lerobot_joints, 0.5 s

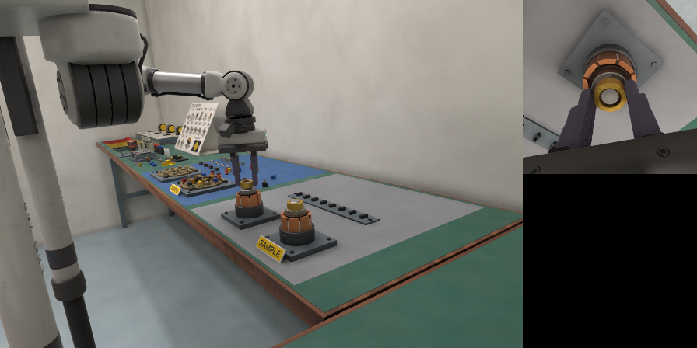R joints -99 97 94 136 88 82 86, 527 175 97, 0 0 -100, -85 53 0, 31. Torso joints 625. Base. Camera 224 -599 305, 39 89 -23, 90 -42 -8
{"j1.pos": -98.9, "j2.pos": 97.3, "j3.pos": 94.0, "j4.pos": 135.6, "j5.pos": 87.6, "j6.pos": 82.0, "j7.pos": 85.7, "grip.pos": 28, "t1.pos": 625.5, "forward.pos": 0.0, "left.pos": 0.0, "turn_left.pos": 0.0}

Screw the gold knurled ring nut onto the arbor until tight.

{"j1.pos": -98.9, "j2.pos": 96.8, "j3.pos": 94.0, "j4.pos": 135.7, "j5.pos": 88.0, "j6.pos": 82.5, "j7.pos": 154.5, "grip.pos": 0, "t1.pos": 625.4, "forward.pos": -0.1, "left.pos": 0.0, "turn_left.pos": 0.0}
